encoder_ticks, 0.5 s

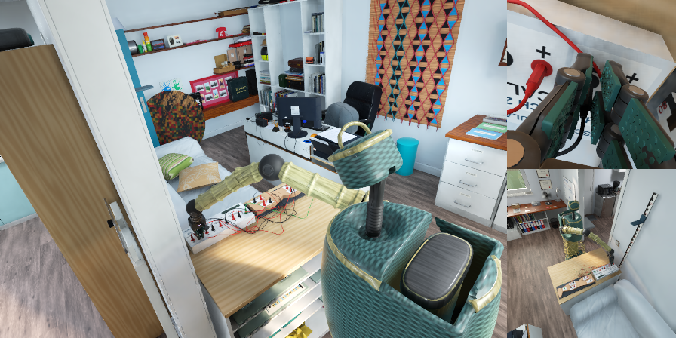R joints 114 -17 25 59 -37 -46 56, 948 171 917, 30 -5 -95, 14 99 -1, 11. Torso joints 648. Base. Camera -257 654 1954, 69 -54 -48, -66 -74 -13
3351,1858,2335,2719,1627,1526,2682,11,648,0,0,2048

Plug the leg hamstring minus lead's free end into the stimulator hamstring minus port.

3322,1852,2323,2703,1627,1534,2680,0,648,0,0,2048
